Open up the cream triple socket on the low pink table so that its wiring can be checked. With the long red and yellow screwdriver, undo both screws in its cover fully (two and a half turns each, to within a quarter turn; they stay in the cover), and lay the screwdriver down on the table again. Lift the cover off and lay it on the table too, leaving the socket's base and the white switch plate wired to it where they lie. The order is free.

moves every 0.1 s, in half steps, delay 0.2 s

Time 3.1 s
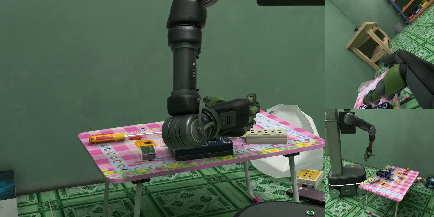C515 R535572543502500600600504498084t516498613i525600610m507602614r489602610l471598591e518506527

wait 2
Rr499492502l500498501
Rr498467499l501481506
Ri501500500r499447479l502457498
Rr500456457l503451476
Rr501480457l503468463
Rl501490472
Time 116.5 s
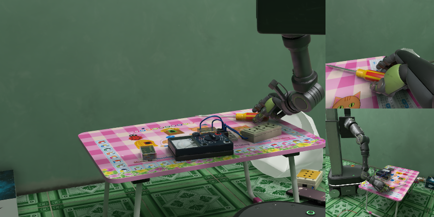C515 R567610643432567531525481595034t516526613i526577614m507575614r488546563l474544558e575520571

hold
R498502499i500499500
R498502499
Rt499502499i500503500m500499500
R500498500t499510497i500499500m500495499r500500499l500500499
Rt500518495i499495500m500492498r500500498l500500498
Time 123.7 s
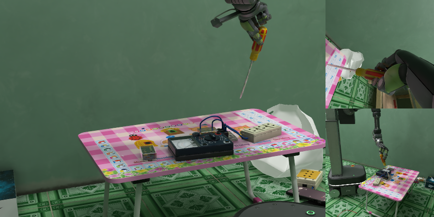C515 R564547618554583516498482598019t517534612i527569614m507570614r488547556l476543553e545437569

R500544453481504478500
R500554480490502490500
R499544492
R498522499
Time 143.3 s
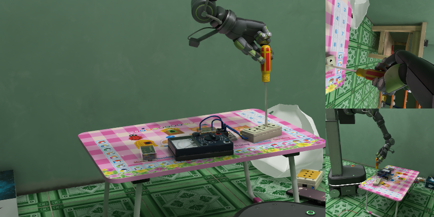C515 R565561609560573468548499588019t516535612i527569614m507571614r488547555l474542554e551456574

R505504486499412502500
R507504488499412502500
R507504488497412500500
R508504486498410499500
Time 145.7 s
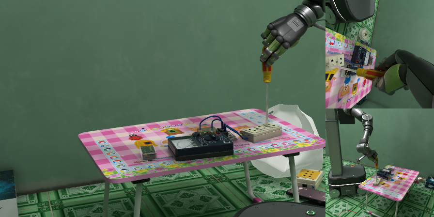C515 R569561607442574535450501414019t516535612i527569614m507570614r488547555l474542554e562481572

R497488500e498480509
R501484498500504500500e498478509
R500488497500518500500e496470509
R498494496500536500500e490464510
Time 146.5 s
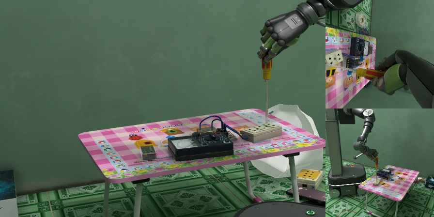C515 R568558607460573555420501440019t517535612i527569614m507570614r488547555l474542554e557469575

R489498494500590500500
R491498496500590500500
R490498497500590500500
R491498498500590500500e486456495
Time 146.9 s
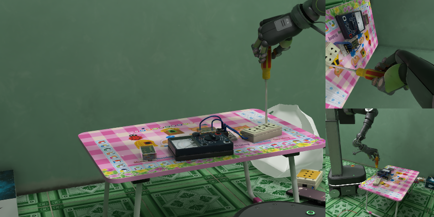C515 R567558607501573568400501500019t517535612i527569614m507570614r488547555l474542554e553458575

R490498500502590501500e489462494
R490498503502590501500e494466495
R491498506500590500500e498470496
R492496507501590498500e500480497
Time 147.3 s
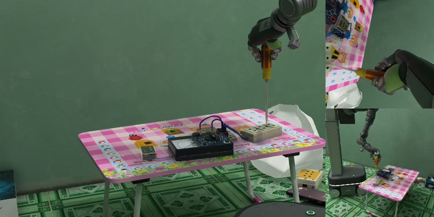C515 R566559607541573555420500559019t517535612i527569614m507570614r488547555l474542554e551449574

R494498508501590498500
R496498509503592500500
R496498512502592501500
R497498510500590500500e514522508
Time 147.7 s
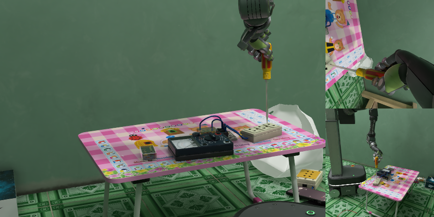C515 R566559607565573520471500596019t517535612i527569614m507570614r488547555l474542554e551446574

R500498513500592500500e522532511
R503498510500590500500e520540510
R502498507500574500500
R503498502500554500500
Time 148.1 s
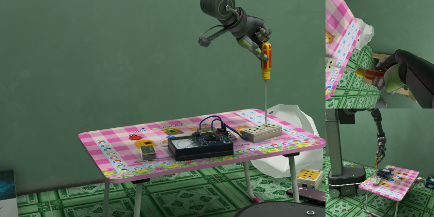C515 R565559608563574477534500594019t517535612i527569614m507570614r488547555l474542554e554452575

R504498501501530498500
R503498500
hold
hold
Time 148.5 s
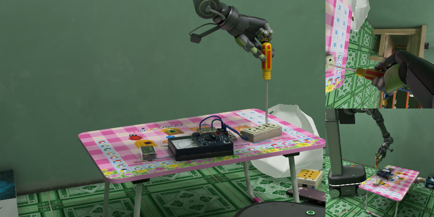C515 R566559608556574462556500583019t517535612i527569614m507570614r488547555l474542554e555456576

R497502498500494500500
R495504496500490500500
R497504498500492500500
R500502500
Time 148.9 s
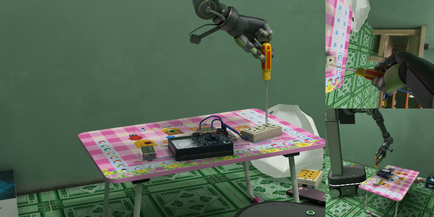C515 R565559608557574464553500585019t517535612i527569614m507570614r488547555l474542554e554456575

R500502500
R498504499
hold
R501500498
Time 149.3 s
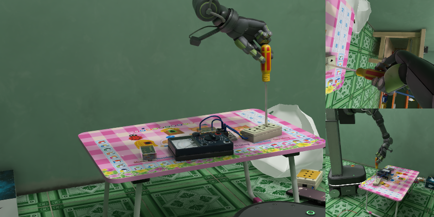C515 R565560608558574465552500585019t517535612i527569614m507570614r488547555l474542554e554457575

hold
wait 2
R500496497
R501494498
R501494498
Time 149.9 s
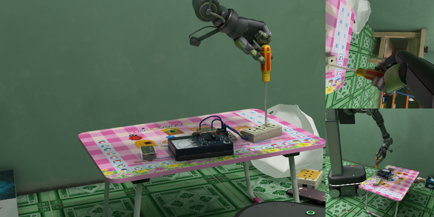C515 R565560608558574465552500585019t517535612i527569614m507570614r488547555l474542554e554457575

R502496497
hold
R501500498
R500502500
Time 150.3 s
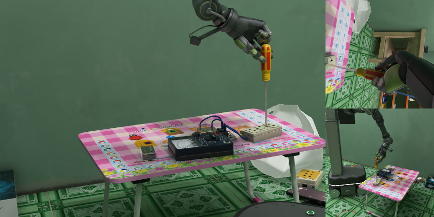C515 R565560608558574465552500585019t517535612i527569614m507570614r488547555l474542554e554456575

R500504500
hold
hold
hold
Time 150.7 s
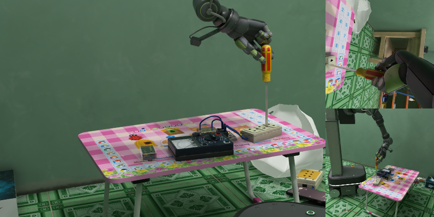C515 R565560608558574465552500585019t517535612i527569614m507570614r488547555l474542554e554457575

hold
R499502494500484500500
R499506494500466500500
R499506492500444500500
R500506490500428500500
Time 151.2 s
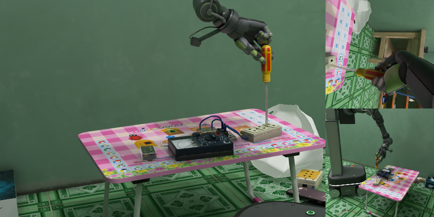C515 R565561608560574469546500589019t517535612i527569614m507570614r488547555l474542554e553455575

R502504487499418502500
R504504488499418502500
R506504489499418502500
R506504489500418500500e492498497
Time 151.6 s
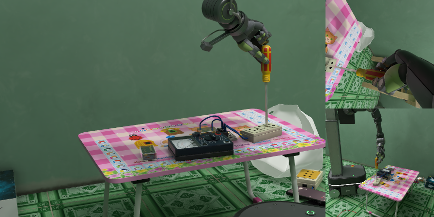C515 R565561607568574502498500600019t516535612i527569614m507571614r488547555l474542554e550449574

R506504489498418499500e502508501
R507504490497418500500
R509504492499418502500
R509504492499418502500
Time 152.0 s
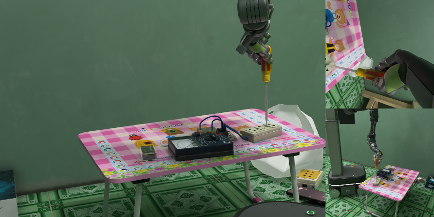C515 R566561607556573538444500583019t516535612i527569614m507571614r488547555l474542554e549449573

R510504493500416500500
R509504494498418499500
R511504496498418499500
R510506497499418502500
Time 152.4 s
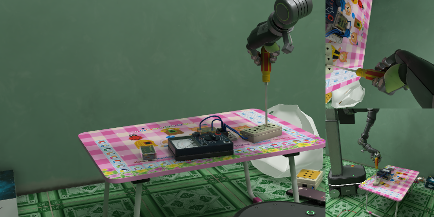C515 R567561606526573563408500539019t516535612i527569614m507571614r488547555l474542554e549457573

R510504500499416502500
R512504501498418499500
R510504503498416499500
R509504504500420500500
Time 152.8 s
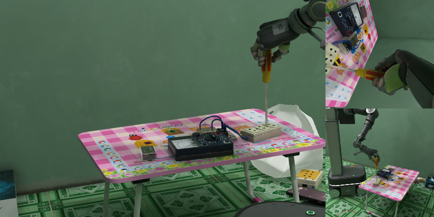C515 R568561606488573567401499483019t516535612i527569614m507571614r488547555l474542554e551468573

R506504505500434500500
R503504502500452497500
R500504500500472497500
hold
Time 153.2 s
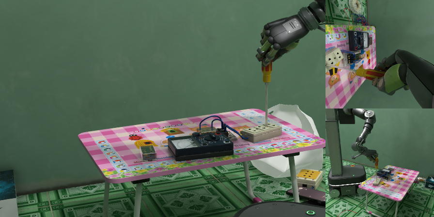C515 R568561607457573553422499438019t516535612i527569614m507571614r488547555l474542554e557476572

R500504500500498500500
hold
hold
R498498499
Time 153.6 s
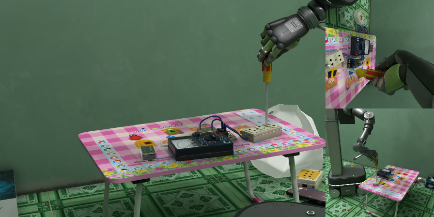C515 R568561607454574549427500432019t516535612i527569614m507571614r488547555l474542554e558477572

R498492499
R497488500
R498484499500502500500
R498488496500518500500
